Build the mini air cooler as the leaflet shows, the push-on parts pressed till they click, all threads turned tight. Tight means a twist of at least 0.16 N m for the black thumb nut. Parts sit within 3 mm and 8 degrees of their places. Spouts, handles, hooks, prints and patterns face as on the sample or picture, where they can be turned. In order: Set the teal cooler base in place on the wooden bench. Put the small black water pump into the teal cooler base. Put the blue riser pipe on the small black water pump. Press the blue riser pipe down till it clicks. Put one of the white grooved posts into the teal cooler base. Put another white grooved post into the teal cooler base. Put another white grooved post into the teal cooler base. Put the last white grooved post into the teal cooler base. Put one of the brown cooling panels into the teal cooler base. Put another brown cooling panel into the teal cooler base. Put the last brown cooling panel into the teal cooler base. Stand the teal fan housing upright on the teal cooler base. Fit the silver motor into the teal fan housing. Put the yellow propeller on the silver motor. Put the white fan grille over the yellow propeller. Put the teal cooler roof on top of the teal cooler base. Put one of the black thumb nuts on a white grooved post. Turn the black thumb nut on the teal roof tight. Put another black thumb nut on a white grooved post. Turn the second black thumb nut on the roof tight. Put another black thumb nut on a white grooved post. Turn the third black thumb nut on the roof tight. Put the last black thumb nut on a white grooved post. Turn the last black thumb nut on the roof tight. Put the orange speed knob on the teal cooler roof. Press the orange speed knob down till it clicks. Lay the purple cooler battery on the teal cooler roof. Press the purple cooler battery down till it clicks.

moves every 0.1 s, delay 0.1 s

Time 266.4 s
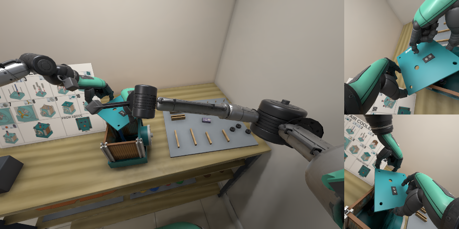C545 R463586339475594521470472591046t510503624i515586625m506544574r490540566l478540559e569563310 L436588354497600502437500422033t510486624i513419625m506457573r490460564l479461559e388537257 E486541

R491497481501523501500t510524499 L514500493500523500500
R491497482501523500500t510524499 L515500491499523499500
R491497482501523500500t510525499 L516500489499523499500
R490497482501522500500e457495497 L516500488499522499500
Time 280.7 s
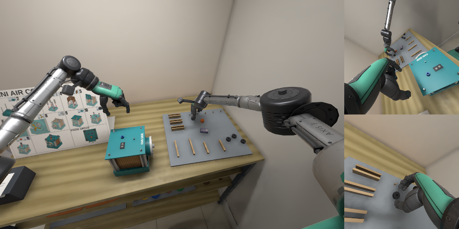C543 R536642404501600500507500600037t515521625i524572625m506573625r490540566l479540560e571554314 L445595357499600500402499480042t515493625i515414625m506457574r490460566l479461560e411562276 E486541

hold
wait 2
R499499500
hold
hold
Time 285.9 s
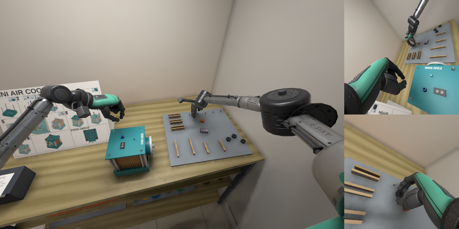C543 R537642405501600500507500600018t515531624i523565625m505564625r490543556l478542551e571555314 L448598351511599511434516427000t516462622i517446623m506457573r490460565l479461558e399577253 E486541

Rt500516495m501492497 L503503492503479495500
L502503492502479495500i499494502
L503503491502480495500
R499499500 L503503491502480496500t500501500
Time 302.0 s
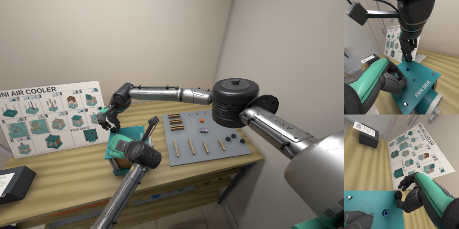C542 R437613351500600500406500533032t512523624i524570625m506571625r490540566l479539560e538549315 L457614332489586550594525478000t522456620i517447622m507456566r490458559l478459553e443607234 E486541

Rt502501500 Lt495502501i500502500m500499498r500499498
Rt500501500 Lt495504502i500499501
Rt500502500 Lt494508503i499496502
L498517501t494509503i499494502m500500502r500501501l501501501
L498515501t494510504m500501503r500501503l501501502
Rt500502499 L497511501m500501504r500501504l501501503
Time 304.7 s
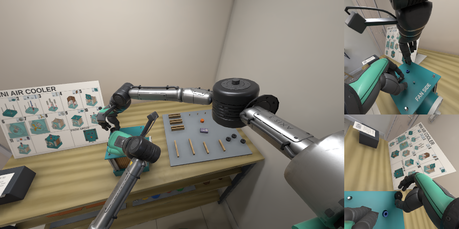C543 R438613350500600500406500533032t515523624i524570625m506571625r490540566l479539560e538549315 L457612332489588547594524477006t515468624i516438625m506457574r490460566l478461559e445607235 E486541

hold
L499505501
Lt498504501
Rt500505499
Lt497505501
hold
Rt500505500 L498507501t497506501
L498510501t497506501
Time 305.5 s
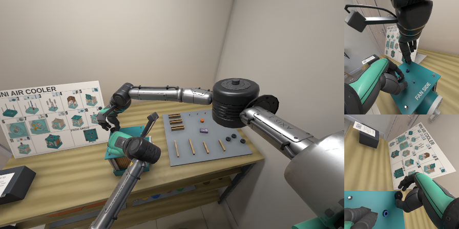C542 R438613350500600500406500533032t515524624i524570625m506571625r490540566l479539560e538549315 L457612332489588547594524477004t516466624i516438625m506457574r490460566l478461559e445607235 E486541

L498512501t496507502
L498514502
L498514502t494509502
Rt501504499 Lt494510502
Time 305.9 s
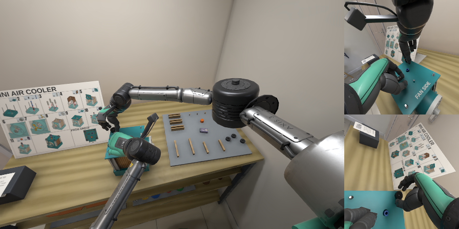C542 R437613351500600500406500533031t514525625i524570625m506571625r490540566l479539560e538549315 L457613332490587548595523477002t518464623i516438625m506457574r490460566l478461559e445607235 E486541

Rt501503499 Lt493512503
Lt492514503
Rt501503499 Lt492515503
R497501503t501503499 L496514503t491515503
R495501503 L497516503t490516503
R493500503t501503499 L497517503t490517503
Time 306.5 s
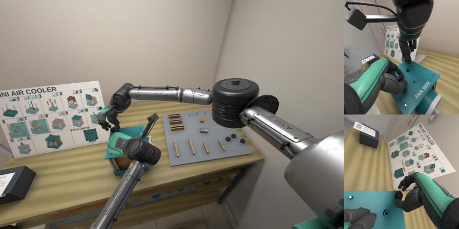C542 R437613351500600500406500533032t515524624i524570625m506571625r490540566l479539560e538549315 L457613332490587548595523477002t518464623i516438625m506457574r490460566l478461559e445607235 E486541

R493501502 Lt489518502
R493501500 Lt489520502
R493501498t502507499 L496518503t488521502
R492501498t503509499 Lt488522503
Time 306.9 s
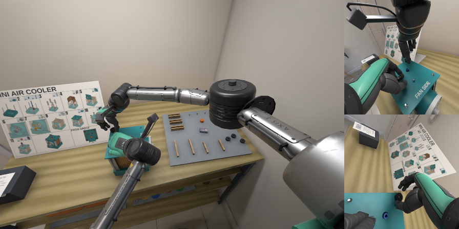C542 R436613350500600500406500533036t514520624i524570625m506571625r490540566l479539560e536549315 L457613332490587548595523478001t518464623i516438625m506457574r490460566l478461559e445607235 E486541

R492501499 Lt487522503
R491501501t502511499 Lt486523503
R491501502 Lt486524503
R492501504t499510498 Lt485525502
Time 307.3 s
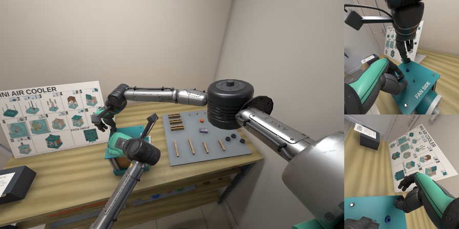C542 R434613349500600500406500533034t518521625i524570625m506571625r490540566l479539560e534549315 L457613332490587549595523478002t518464623i516438625m506457574r490460566l478461559e444607235 E486541

R493501506t497508498 Lt484525502
R493502507 Lt484525502
R494502507t495503499 Lt483526501
R495502508t495500500 Lt483526501
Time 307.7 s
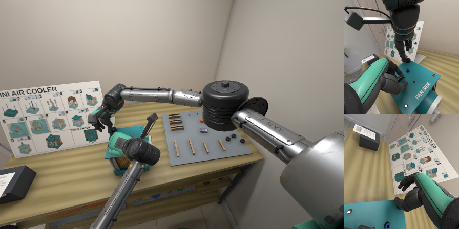C542 R431612349500600500406500533026t519529623i524570625m506571625r490540566l479539560e531549314 L457612332490587549595523478003t517466624i516438625m506457574r490460566l478461559e445607235 E486541

R496502509t495498501
R497502510t495496501 Lt482526500
R498502510t495495501
R499502510t495494501
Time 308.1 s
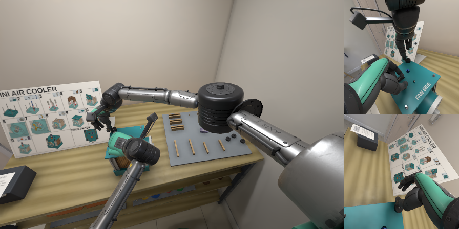C542 R430612350500600500406500533025t517530623i524570625m506571625r490540566l479539560e529550312 L457612332490587549595523478004t517466624i516438625m506457574r490460566l478461559e445607235 E486541

R500502510t496493501 L499518502t481526500
R502502510t496492501
R504503509t496491501
R505503508t496491501 Lt481526500
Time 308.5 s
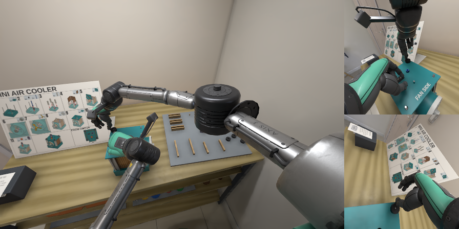C542 R429612353500600500406500533027t515528624i524570625m506571625r490540566l479539560e527550311 L457612332490587549595523478005t516467623i516438625m506457574r490460566l478461559e445607235 E486541

R506503507t497490501
R507503506t497489501
R507503505t498487501
R507502504t500487501 Lt481524501
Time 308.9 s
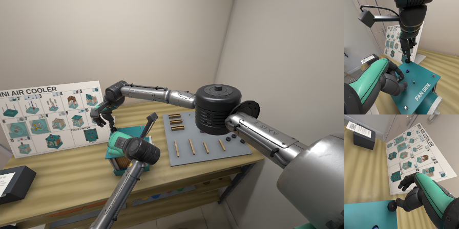C542 R431612355499600500406499533028t512528624i524570625m506571625r490540566l479539560e528550312 L457612332490587549595523478005t516468623i516438625m506457574r490460566l478461559e445607235 E486541

R507502502t502489501
R507502500t503492501
R505502499t504495501
R505502499t505498500
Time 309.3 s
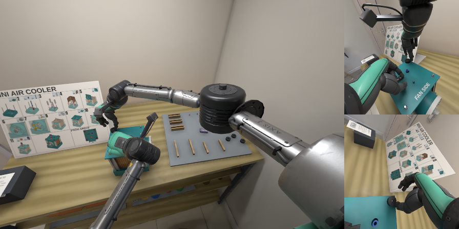C542 R433612356500600500406500533038t511518624i524570625m506571625r490540566l479539560e531550313 L457612332490587549595523478004t515466624i516438625m506457574r490460566l478461559e445607235 E486541

R504502498t504501500
R503502498t504503500 Lt482526500
R502501497t504504500
R501501496t503504500
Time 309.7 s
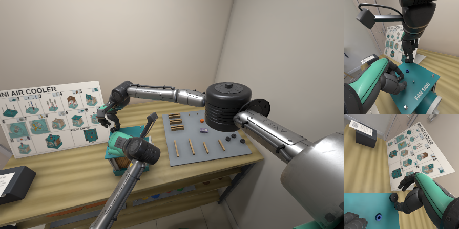C542 R436613354500600500406500533038t514517625i524570625m506571625r490540566l479539560e534550314 L457612332490587549595523478004t515466624i516438625m506457574r490460566l478461559e445607235 E486541

R500501496t504505500
R498501495e501495502
R496501494t504504500 Lt482527499
R495501494t505504500
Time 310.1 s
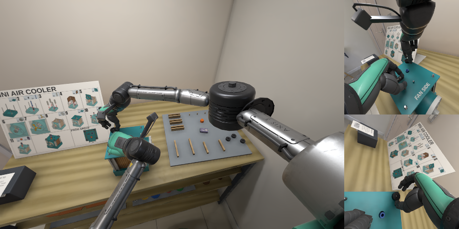C542 R436613352500600500406500533035t513521625i524570625m506571625r490540566l479539560e536550314 L457612332490587549595523478004t515466624i516438625m506457574r490460566l478461559e445607235 E486541

R494501495 Lt483527500
R493501495t507506499
R491501495 Lt484527501
R490501495t508508499
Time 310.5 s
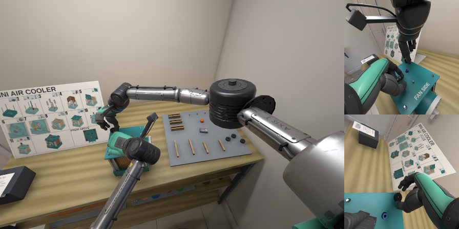C542 R436613350500600500406500533036t512519625i524570625m506571625r490540566l479539560e536549314 L457612332490587549595523478004t515466622i516438625m506457574r490460566l478461559e445607234 E486541

R489501496t509510499
R499501502500500500500t510512498 Lt485528502
Rt510515498
Rt510516498 Lt486527502
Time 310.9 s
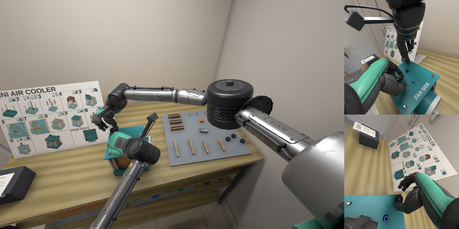C542 R435613350500600500406500533039t513517625i524570625m506571625r490540566l479539560e535549314 L457612332490587548595524478004t515466622i516438625m506457574r490460566l478461559e444607235 E486541

Lt486526502
Rt506514498
Rt506514498 Lt486525502
Rt505514497
Rt505515497 Lt487525502
R495501500499499500500 Lt487524503
R496501500499498500500
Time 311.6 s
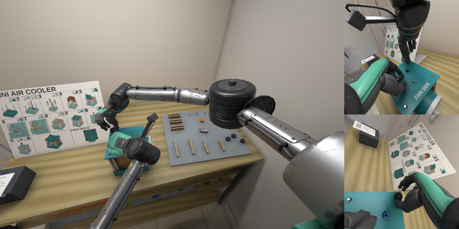C542 R436613351501600501406500533034t516521625i524570625m506571625r490540566l479539560e536549315 L457613332490587548595524478004t516466622i516438625m506457574r490460566l478461559e444607235 E486541

R497501499500495500500t504515497 Lt487524503
R498501500500491500500
R499502500500486500500
R499502500499484500500 Lt487525502
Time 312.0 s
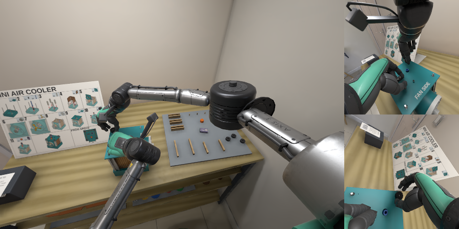C542 R437613350501600501403501524030t517525624i524570625m506571625r490540566l479539560e536550315 L457612332490587549595524478003t516465623i516438625m506457574r490460566l478461559e444607235 E486541

R498501500499484500500t503510498 Lt487526502
R498501501500486500500t502509498
R497501501500490501500t501507498
R497502501500493501500t501506498 Lt487527501
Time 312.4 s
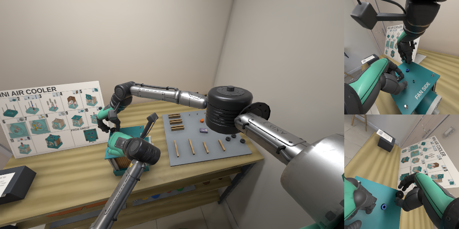C542 R438613350502600501400502506027t518528624i524570625m506571625r490540566l479539560e535552314 L457612332490587549595523478003t516465623i516438625m506457574r490460566l478461559e445607235 E486541

Rt500505499
R497501502t500504499
Rt499503499 Lt487527502
Rt499503500
Rt499502500 Lt487526502
Rt499502500
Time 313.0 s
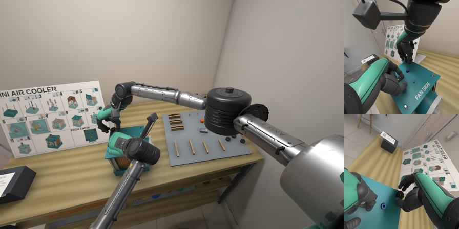C542 R438613349501600501400501500028t516527624i524570625m506571625r490540566l479539560e534553313 L457612332490587549595523478004t517466623i516438625m506457574r490460566l478461559e445607235 E486541

R498502504499500499500t499501500 Lt487525502
R498502505
Rt498501500
Rt498501499 Lt487524502
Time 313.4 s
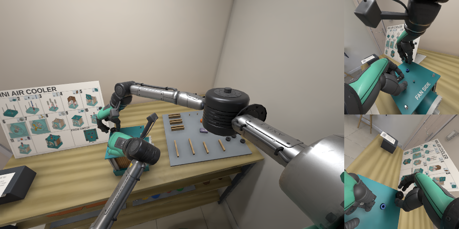C542 R437613350502600500400502500030t517525624i524570625m506571625r490540566l479539560e533553313 L457613332490587549595523478004t517466623i516438625m506457574r490460566l478461559e445607235 E486541

Rt498501499
Rt497500499
Rt498500500i500499500m500497500 L499518502t487523502
Rt499499500i500497500m500495500
Rt500499500
Ri500497500m500495500 Lt486522503
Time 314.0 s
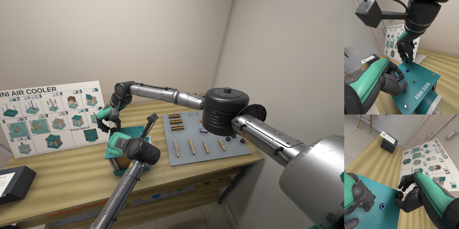C542 R437613350502600500400502500029t515524624i524569625m506568625r490540566l479539560e533553313 L457613332490587549595523478004t517466622i516438625m506457574r490460566l478461559e445607235 E486541

Rt500499500i500497500m500495500
Ri500497500m500495500 Lt486522503
Ri500497501m500495500
Ri500497501m500498500
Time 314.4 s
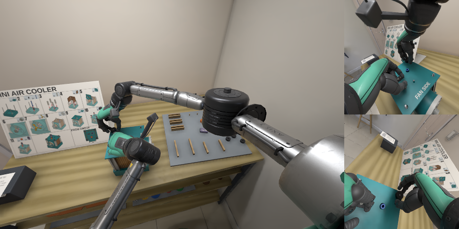C542 R437613350501600500400501500025t515523624i524565625m506562625r490540566l479539560e533553313 L457612332490587549595523478003t517465623i516438625m506457574r490460566l478461559e445607235 E486541

Ri500495500m500500499 Lt486523502
Ri500493499m500501499 Lt486524502
Ri500494500
Rt500504500i499498499m500498500 Lt486525501
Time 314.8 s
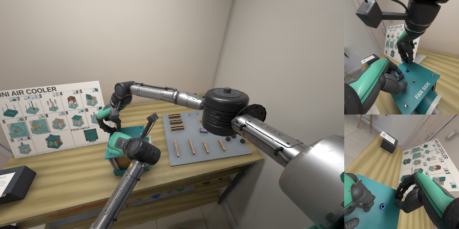C542 R437613350501600500400501500023t515523624i524561626m506562625r490540566l479539560e533553313 L457612332490587549595523478003t517465623i516438625m506457574r490460566l478461559e445607235 E486541

Rt501514498i498494498m500493498r500500498l500500498
Rt502524493i498489495m500489495r500500497 Lt486526501
Rl501500497
Rt501521494i498487496m499489496r500500497
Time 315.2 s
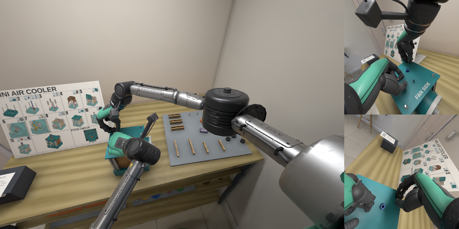C542 R437613350502600500400502500019t515526624i523560626m506560625r490540565l479539558e533553313 L457613332490587549595523478003t517466623i516438625m506457574r490460566l478461559e445607235 E486541

Rr500500497l501501497 Lt486525502
Rr500500497 Lt486524502
Rr500500497l500500498
Rr500500497l500500498
